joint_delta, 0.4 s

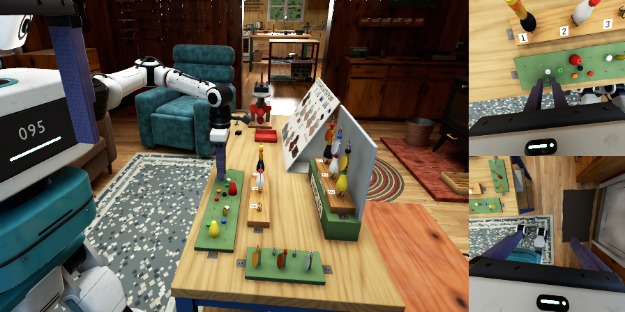R joints 154 32 -115 91 142 -104 53, 359 -169 1199, 0 0 -100, 0 -100 0, 128. L joints 69 98 -77 117 89 -83 31, 317 468 841, 0 0 -100, 20 -98 0, 22. Torso joints 303. Base. Camera 606 -350 1318, -26 86 -43, 96 29 0

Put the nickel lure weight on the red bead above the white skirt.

L490499490501491520502478
